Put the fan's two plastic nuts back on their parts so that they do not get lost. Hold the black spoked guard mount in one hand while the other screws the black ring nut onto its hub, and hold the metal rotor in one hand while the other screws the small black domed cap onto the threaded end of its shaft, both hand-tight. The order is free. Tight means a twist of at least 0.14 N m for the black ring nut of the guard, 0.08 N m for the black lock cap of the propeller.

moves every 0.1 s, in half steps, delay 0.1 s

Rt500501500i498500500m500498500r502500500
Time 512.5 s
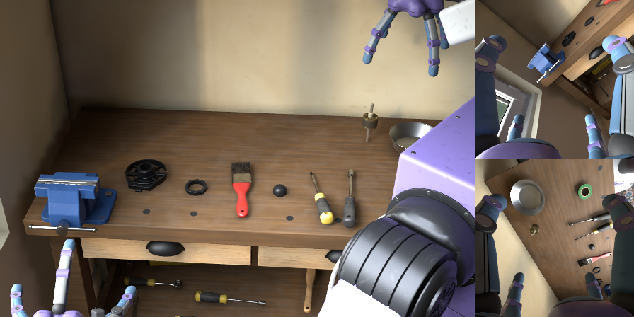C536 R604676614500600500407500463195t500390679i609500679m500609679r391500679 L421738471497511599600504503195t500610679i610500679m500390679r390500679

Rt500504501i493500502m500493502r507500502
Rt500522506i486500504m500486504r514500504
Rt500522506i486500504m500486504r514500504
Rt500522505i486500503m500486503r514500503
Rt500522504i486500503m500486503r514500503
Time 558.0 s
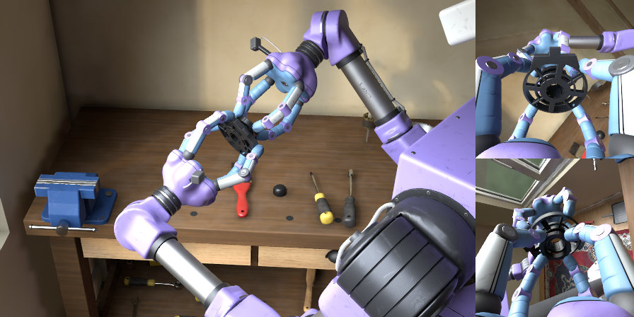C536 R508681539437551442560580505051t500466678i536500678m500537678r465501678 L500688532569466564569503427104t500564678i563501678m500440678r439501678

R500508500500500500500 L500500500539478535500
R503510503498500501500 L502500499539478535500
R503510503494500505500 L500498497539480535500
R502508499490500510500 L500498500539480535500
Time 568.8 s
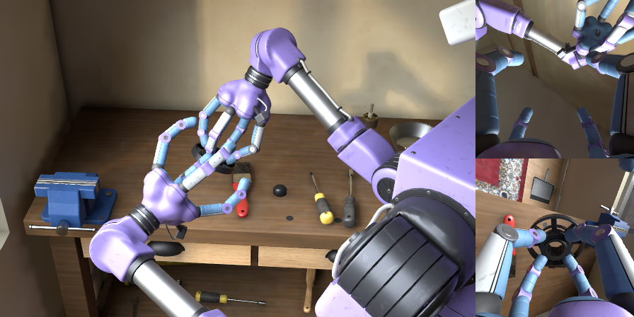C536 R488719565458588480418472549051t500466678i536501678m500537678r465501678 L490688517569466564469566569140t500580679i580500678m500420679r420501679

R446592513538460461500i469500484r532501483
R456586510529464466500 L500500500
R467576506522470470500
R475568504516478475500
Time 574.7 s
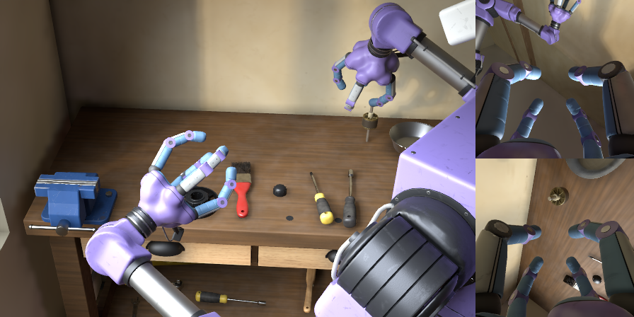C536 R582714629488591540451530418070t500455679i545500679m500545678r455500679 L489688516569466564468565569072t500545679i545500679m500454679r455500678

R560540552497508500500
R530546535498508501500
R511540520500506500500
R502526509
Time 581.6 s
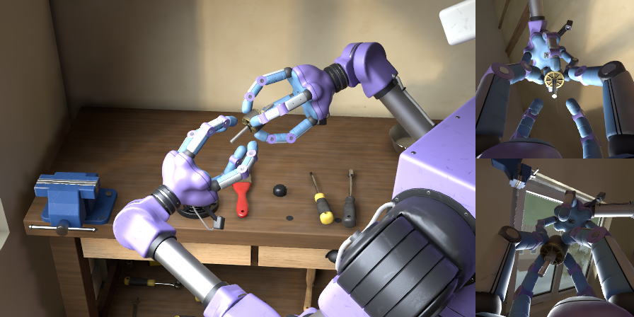C536 R510682541413532463515446417039t500472677i530500678m500530678r472500677 L500687532570466563523594526072t500545679i545500679m500454679r455500678

hold
hold
Ri469501482r527499486
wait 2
R500500500
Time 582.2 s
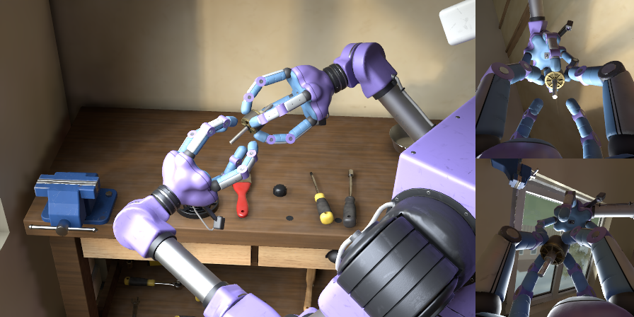C536 R510682541413532463515446417039t500472677i529500678m500530678r471500677 L500688532570466563523594526072t500545679i545500679m500454679r455500678

hold
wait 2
R490506488
R477512475498500501500 L500500500499500498500
R468514467
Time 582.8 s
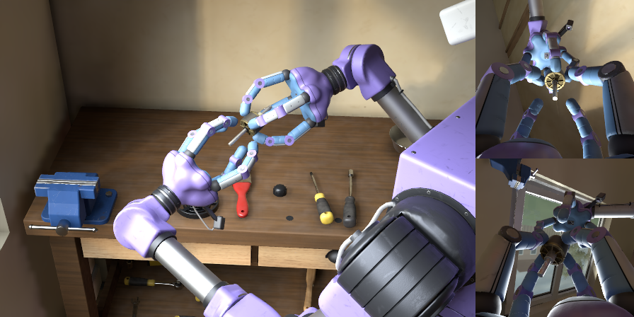C536 R508684540413532463515446417039t500472677i529500678m500530678r471500677 L500688532570466563523594526072t500545679i545500679m500454679r455500678

R469514468498500501500
R474512474
R481510482
R490506490
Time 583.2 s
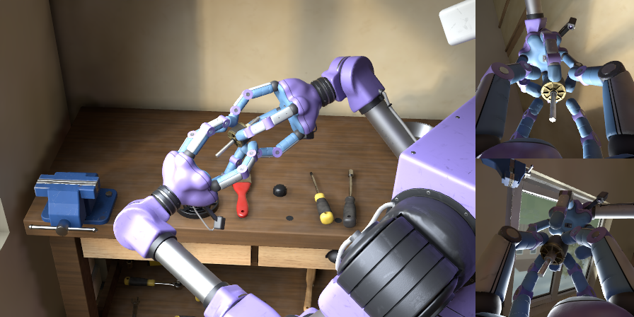C536 R502686534413531463516445418039t500472677i529500678m500530678r471500677 L500688532569466563523594525072t500545679i545500679m500454679r455500678

hold
R500498500
hold
hold
Lt500489500i488500500m500511500r511500500
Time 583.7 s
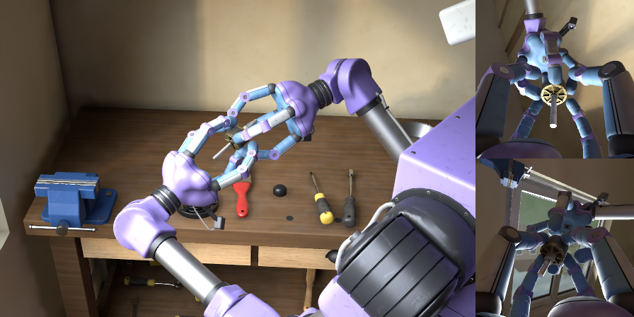C536 R501687533413531463516445418039t500472677i529500678m500530678r471500677 L500688532569466563523594525072t500545679i545500679m500454679r455500678

hold
Rm502469481 Lt500488500i487500499m500512500r511500500
Lt500488500i487500499m500512500r512500500
Lt500489500i488500500m500512500r511500500
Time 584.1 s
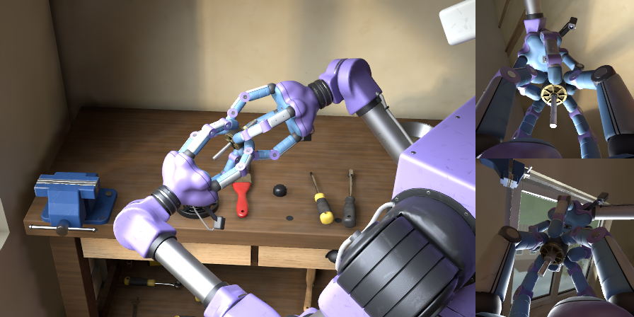C536 R501687533413531463516445418039t500472677i529500678m500530678r471500677 L500688532569466563523594525048t500533679i533500679m500465679r465500679

Lt500490500i501500500m500511500r511500500
L498500501t500494496i488500493m500510494r509500495
Lt500486490i475500485m500522486r520500487
Lt500482488i470500483m500527482r524500484
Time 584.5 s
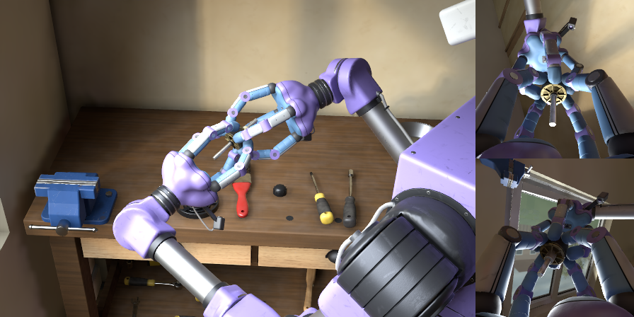C536 R501687533413531463516445418039t500472678i529500678m500530677r471500677 L499688532570466563523594525039t500529680i531500679m500470680r472500679

Lt500480488i469500482m500528482r526500484
Li469500482m500529483r526500484
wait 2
Rt500510495i484501492m501484492r514500493
Rt500501500i499500500m500499500r501500500
Rt500498500i502500500m500502500r498500500
Rt500496500i504500500m500504500r496500500
Rt500492500i508500500m500509500r491500500
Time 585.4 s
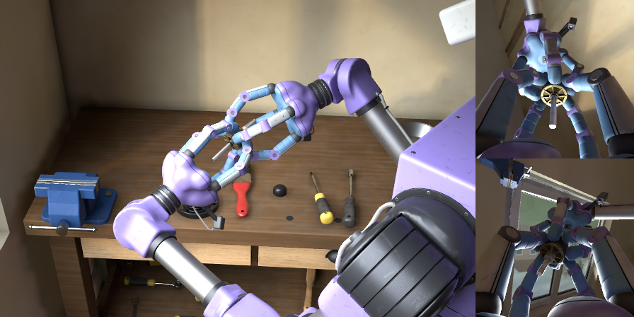C536 R501687533413531462516445418042t500469679i531500679m500531678r469499678 L499688532570466563523594525037t500528678i529500678m500471678r473500677

Rt500490500i510500500r490501501
R500502500i507500500r493501501 Lt500480488m502528483r526499485
Rt500497500
R508498507r499500500
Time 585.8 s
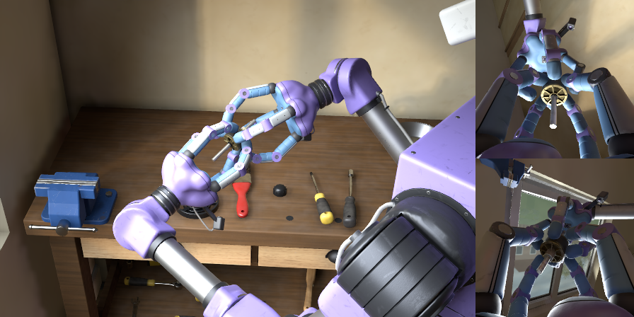C536 R501687533413531463516445418060t500459678i540500678m500539678r461500679 L499688532570466563523594525037t500528678i529500678m499472678r473501677

R522490521i500500501m500501501
R539480535
R553474550
R562476558504500499500
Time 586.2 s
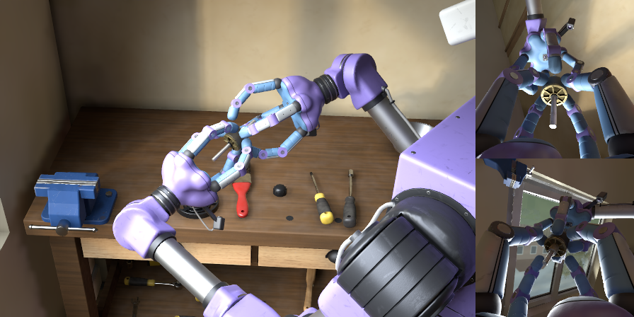C536 R506685537413531463516445418062t500459678i541500679m500541679r460500679 L499688532569466563523594525037t500528677i529500678m500472677r473501677

R565486568517502496500
R565498574532502492500
R558526582550498485500 L502498499493502495500
R546558586565492479500 L500498500487506487500i469501483m503528484
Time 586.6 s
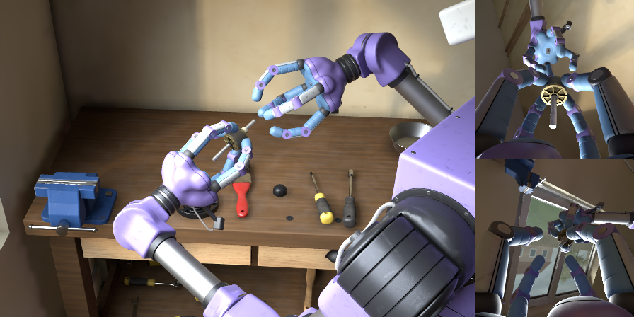C536 R519682551413538468513455411062t500459678i541500679m500541679r460500679 L499688532569466563523594525037t500528677i529500678m500472677r473501677

R528584580573480472500 L500500500476512476500
R514598571575472465500 L500500500462520466500
R505598560568466463500 L500500500452524456500
R501590553560462460500 L500498500447526450500
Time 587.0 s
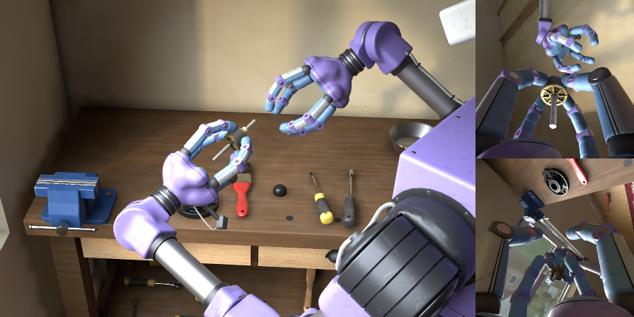C536 R526698568426565483522500402062t500459678i541500679m500541679r460500679 L500688532569466563539592506037t500528678i529501678m500472677r473501677

R500590548550458454500 L500498500443528448500
R497596544543458448500 L500498500442530447500
R494604538533458442500 L500500500440530445500
R494614528525464439500 L500500500435532442500
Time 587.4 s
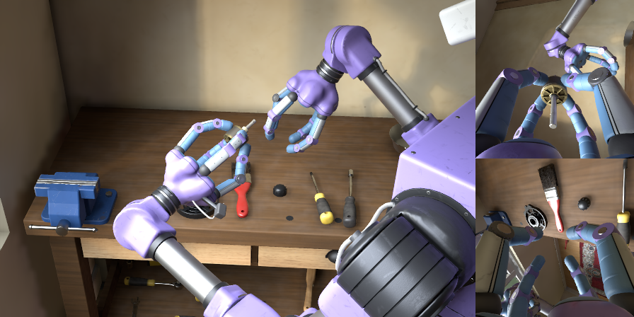C536 R528719580453588494553522418062t500459678i541500679m500541679r460500679 L499688532570466563566565462037t500528677i529501678m500472677r473501677

R493616516515474439500 L500500500434532440500
R493604503510490451500 L500498500434532440500
R493584498505500465500 L500498500433534439500
R496562495 L500498500433534439500
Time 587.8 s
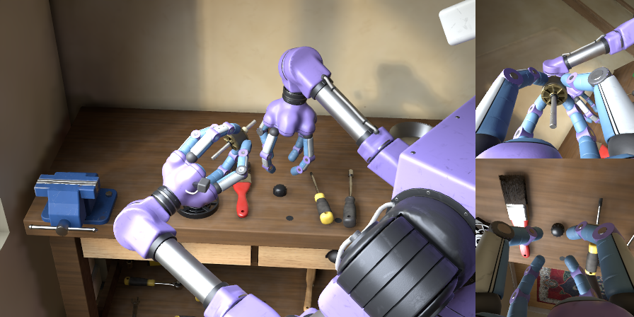C536 R529742585492600499574505433062t500459678i541500679m500541679r460500679 L500688532569466563569508428037t500528677i529500678m500472677r473501677

R496542495 L500500500433532439500
R499524496502502499500 L500500500433532439500
L500498500431534437500
L500498500431534437500t501479489i469502482r525499486
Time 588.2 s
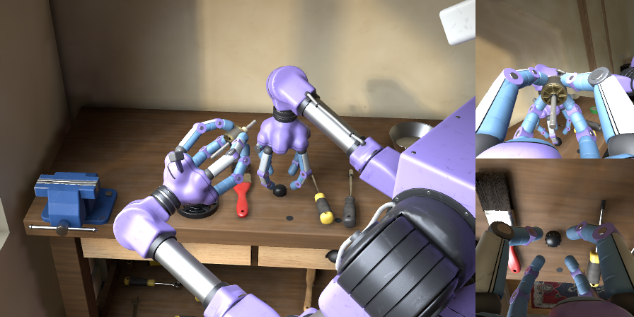C536 R529752584500600500573500432062t500459678i541500679m500541679r460500679 L500688532570466563540445427037t500528677i529500678m500472678r473500677

L502498499433534439500
L500500500433532439500
L500500500433532439500
L500498500437532441500
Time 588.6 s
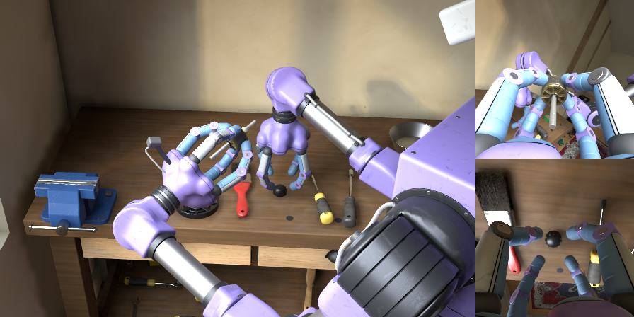C536 R529752584500600500573500431062t500459678i541500679m500541679r460500679 L499688532570466563490408461037t500528677i529500678m500471678r473500677

L500498500439530444500
L500498500450524453500
L502498499461518465500
L500500500474512477500
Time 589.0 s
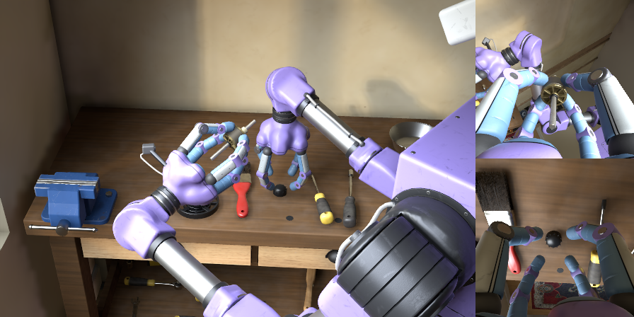C536 R528752584500600500573500431062t500459678i541500679m500541679r460500679 L499688532569466563450414507037t500528677i529500678m500471678r473500677

L500500500483508485500
L500498500491504492500
hold
hold
